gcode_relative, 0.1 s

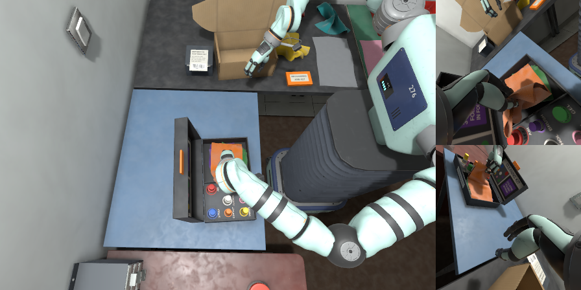R 443 -214 162, 7 5 -100, 82 57 8, 29, tips 13 19 105, 17 60 105, 4 60 105. L 551 145 119, -2 10 -99, -17 98 10, 0, tips 12 -28 105, 18 -40 105, 3 -40 106. Base. Camera 601 379 870, -2 -39 -92, -100 1 2

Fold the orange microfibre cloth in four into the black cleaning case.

T2 G91 G1 X-0.3 Y-6.2 Z-2.2 A1.7 B0.2 C-0.4 S0.0
